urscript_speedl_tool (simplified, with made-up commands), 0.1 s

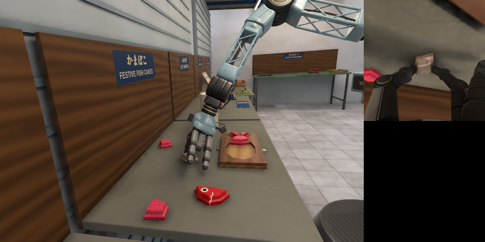R 7 349 802, -47 88 -8, 16 0 -99, 35, tips 0 -31 176, 30 125 157, 0 28 179, -30 125 157. Base. Camera 1127, -2 26 97, 100 7 0

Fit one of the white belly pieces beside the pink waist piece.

speedl(in_tool([-0.026, 0.004, -0.067, 0.00, 0.00, 0.00]), a=5)
rq_move(221)
set_thumb([0.000, 0.000, 0.000])
set_index([0.000, 0.000, 0.000])
set_middle([0.000, 0.000, 0.000])
set_ring([0.000, 0.000, 0.000])
set_base([0.000, 0.000, 0.00])
